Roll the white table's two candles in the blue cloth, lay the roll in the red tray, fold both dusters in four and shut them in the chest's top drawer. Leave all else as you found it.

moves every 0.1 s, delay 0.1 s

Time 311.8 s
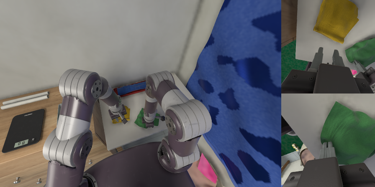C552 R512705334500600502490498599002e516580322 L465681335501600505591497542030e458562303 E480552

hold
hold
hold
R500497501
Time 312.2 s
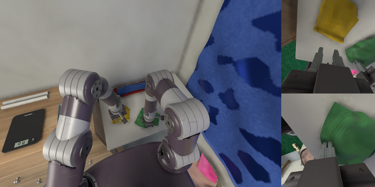C552 R512705335500600502490498599002e516580322 L465681335501600505591497542030e458562303 E480552

R500489502499499500500
R501483503
R501479503499499500500
R502478503499498500500
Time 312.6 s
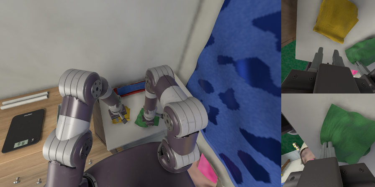C552 R513699335500600501489499599002e516572324 L465681335501600505591497542030e458562302 E480552

R502477505499496500500e503477501 Le500499499
R503477508500495500500e506479496
R504478509500495500500e508480493 Le500499499
R505480509500496500500
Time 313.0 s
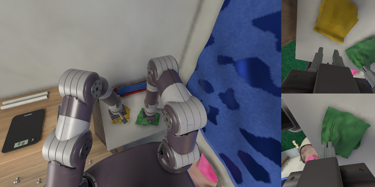C552 R514689339500600501483499599002e519564323 L465681335501600505591497542030e458562302 E480552

R506482510500496500500
R506483510500496499500
R506485509500496499500
R504492505
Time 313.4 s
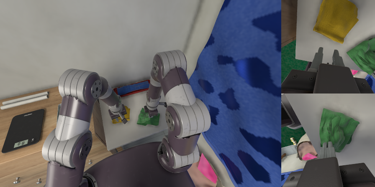C552 R516681343500600500478500597002e522558320 L465681335501600505591497542030e458562302 E480552

hold
hold
hold
R499500499
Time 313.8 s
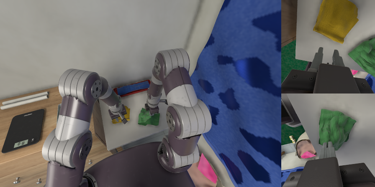C552 R517679344501600500476500597002e522557320 L465681335501600505591497542030e458562302 E480552

hold
R500499499500499500500
R503494502500497500500
R505489504500496500500
R507486505499495500500
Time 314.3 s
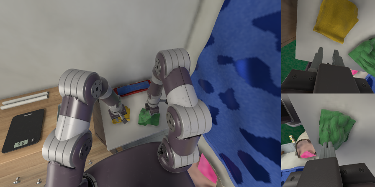C552 R518677345500600500474500597002e523556319 L465681335501600505591497542030e458562302 E480552

R508486506499494500500
R509486507500493500500
R510486507500493500500
R511487507500493500500
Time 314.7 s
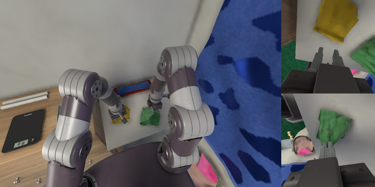C552 R522671348500600500465500594002e527552316 L465681335501600505591497542030e458562302 E480552

R513487507500493500500
R514488507500493500500
R514489507500493499500
R514491507500493499500
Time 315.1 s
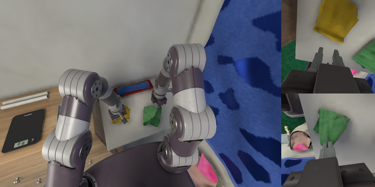C552 R528665351500600500456500590002e530549314 L465681335501600505591497542030e458562302 E480552

R515492507500493500500
R516493507500493500500
R516493507500493500500
R515494506500494500500
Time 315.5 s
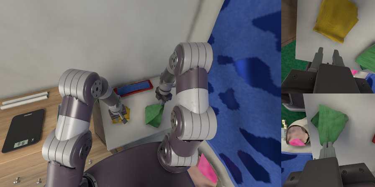C552 R534662355500600500447500585002e534549314 L465681335501600505591497542030e458562302 E480552

R515496506500495499500
R515497506501495499500
R513497505501495500500
R508499502
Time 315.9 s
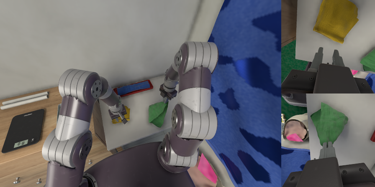C552 R540660358500600500441500581002e536549314 L465681335501600505591497542030e458562302 E480552

hold
hold
hold
hold
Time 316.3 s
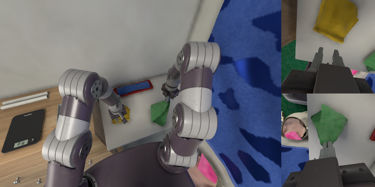C552 R542659359500600500439500579002e537549315 L465681335501600505591497542030e458562302 E480552

hold
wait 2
R503506500500499500500
R507511502
R509515503500499500500
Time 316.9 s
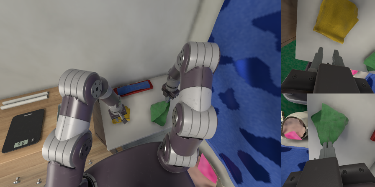C552 R544661359500600500439500579002e538549315 L465681335501600505591497542030e458562302 E480552

R510516504500498499500 L501501499
R510517504501498499500 L509502499500498500500
R510518503501498500500 L519504499499495500500
R510520503 L525505499499494499500
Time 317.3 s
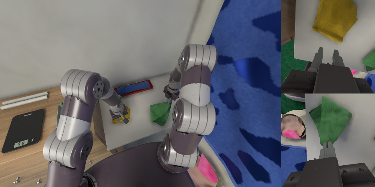C552 R549669361500600500436500577002e542555322 L469682335500600504589498545030e461563302 E480552

R510520504500499500500 L528505500500494499503
R509520504500498500500 L529506500500494499500
R509520503 L530506501499493499505
R508519502501499499500 L532507502499493499500
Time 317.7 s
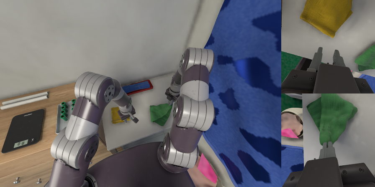C552 R553678363500600499435500576002e545562327 L481684335501600503585498553035e468566302 E480552

R507517502501499499500 L532507502499493500500
R506517502 L532507502499492500500
R506515502500498500500 L530507503499492499504
R503509501 L529507503499493499500
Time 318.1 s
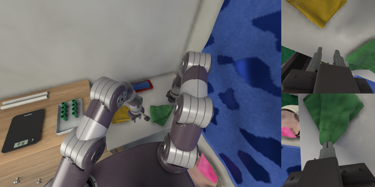C552 R556685364500600500434500575002e547568331 L495687337500600501578499563039e477572302 E480552

L526507503499493500500
R499500499 L524507503499493500500
L522506503500495500500
L513504502500497500500
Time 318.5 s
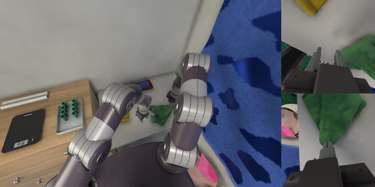C552 R556685365500600500433500575002e547568331 L506690338499600500572501570039e483578302 E480552

L504502500
hold
hold
hold
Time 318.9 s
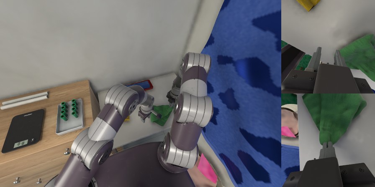C552 R556685365500600500433501575002e547568331 L507690339499600499571501571039e484579302 E480552

R499492498 L498500499503505499500
R497483498501501500500 L496499498505509498500
R495479497 L495499497506510498500
R495479497500501500500 L495499498505511499500
